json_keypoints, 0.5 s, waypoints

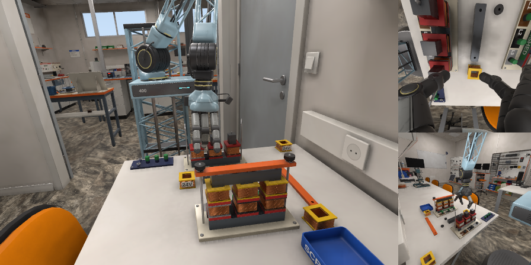R 534 193 153, 1 -7 -100, 100 1 1, 65, tips 0 -45 171, 30 123 158, 0 44 174, -30 123 158. Camera 1231 133 430, -94 7 -34, 9 99 -6
{"arm": {"points": [532.6, 201.2, 273.2, 491.6, 193.0, 152.9, 576.8, 193.7, 154.0], "thumb": [0.0, -44.9, 171.3], "index": [30.3, 123.1, 158.4], "middle": [0.0, 43.5, 173.6], "ring": [-30.3, 123.0, 158.2]}}

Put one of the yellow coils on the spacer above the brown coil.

{"arm": {"points": [584.0, 120.2, 199.1, 541.2, 132.2, 79.6, 627.6, 131.1, 79.8], "thumb": [0.0, -46.2, 171.6], "index": [30.3, 124.6, 156.9], "middle": [0.0, 43.7, 174.2], "ring": [-30.3, 124.1, 157.2]}}
